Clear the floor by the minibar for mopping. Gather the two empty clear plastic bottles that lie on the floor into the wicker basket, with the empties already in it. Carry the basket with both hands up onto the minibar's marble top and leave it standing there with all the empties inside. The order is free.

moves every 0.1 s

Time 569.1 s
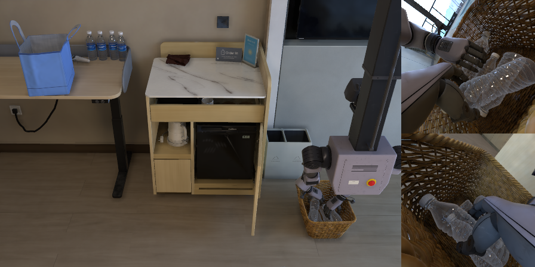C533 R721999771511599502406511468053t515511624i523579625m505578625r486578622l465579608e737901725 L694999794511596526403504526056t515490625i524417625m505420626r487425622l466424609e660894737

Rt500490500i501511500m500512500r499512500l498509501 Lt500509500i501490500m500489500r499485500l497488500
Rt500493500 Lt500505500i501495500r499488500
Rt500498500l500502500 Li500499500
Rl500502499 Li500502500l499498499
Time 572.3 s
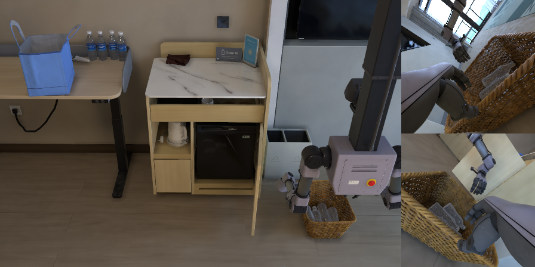C533 R745973781473594520404473499046t515516624i523577625m505577626r486578622l465578609e770908700 L667973780532589531406534499046t515484624i523423625m505423625r486422622l465422609e634910693

R497519504t500501500i500498500m500497499r500498500l500498500 L503520505500499500500t500498500i500501500m500502500r500502500l500502500
R497523504t500505500i500495500m500494499r500495500l501495500 L504523505t500495500i500505500m500505500r500505500l501505500
R497524504l501495500 L504523504t500495500r500505500
R497523503i500495500m500495500r500495500l501495500 L504523503t500495500i500505500m500505500r500505500l501505500
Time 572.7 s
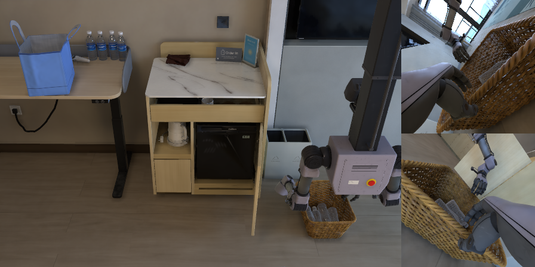C533 R744982782474595519404474498038t515520624i523573625m505572625r487574622l466574609e767908706 L668983782532589531406534498038t515480624i523427625m505427625r487427622l466426609e636910699

R497521501t500503500i500495500m500496500r500495500l501495500 L503521503t500496500i500505500m500505500r500506500l501505500
R497516500t500503500i500495500m500496500r500495500l501495500 L502516503t500496500i500505500m500505500r500506500l501505500
R498511500t500503500i500495500m500496500r500495500l501495500 L502511501t500496500i500505500m500505500r501506500l501505500
R499505500t500504500i500495500m500496500r500495500l501495500 L501505500t500496500i500505500m500505500r501506500l501505500
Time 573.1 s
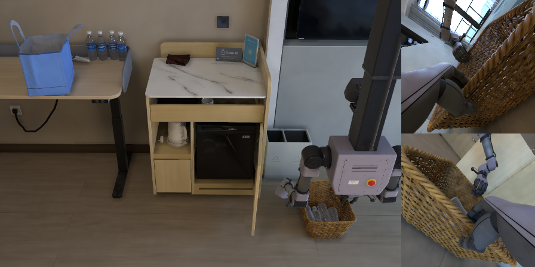C533 R743989783474595519403474499029t515523624i522567625m505567625r487568622l468568609e765907711 L669990783532589531406534498028t515475625i522433625m505433625r488434622l468432609e637909705

R500502500i500495500m500496500r500495500l501495500 Lt500495500i500505500m500505500r501506500l501505500
Rt500504500i500495500m500496500r500495500l501495500 Lt500495500i500505500m500505500r501506500l501505500
Rt500504500i500495500m500496500r500495500l501495500 L500500500t500495500i500505500m500505500r501506500l501505500
Rt500504500i500495500m500496500r500495500l501495500 Lt500495500i500505500m500505500r501506500l501505500
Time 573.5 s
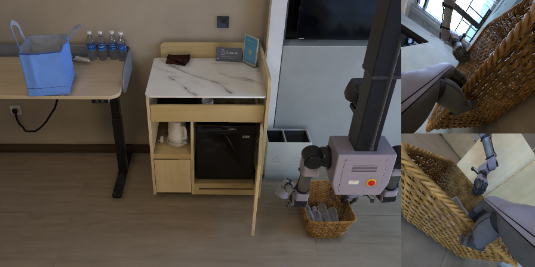C533 R743990783474595519403474499019t515527624i522561625m505562625r488562622l469561609e765907711 L669990783532589531406534498017t515470625i522439625m505439625r488441622l469438609e637909705

Rt500504500i500495500m500496500r500495500l501495500 Lt500501500i500505500m500505500r501506500l501505500
Rt499504500i500495500m500496500r500495500l501495500 Li500505500m500505500r501506499l501505500
Rt499504500i499495500m500495500r500494500l501495500 Li500505500m500505500l501505500
Rt500505500i500499500m500495500r500497500l500499500 Li499505500m500505500r500501499l501505500
